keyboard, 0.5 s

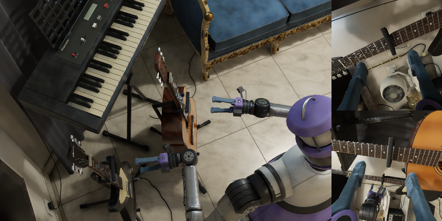R 162 1685 857, -100 -1 9, -1 100 -7, 80. L -165 1678 569, -98 14 -11, 14 99 -8, 80. Camera 2368, -3 90 44, 100 4 0

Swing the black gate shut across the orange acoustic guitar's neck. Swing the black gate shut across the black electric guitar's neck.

esc
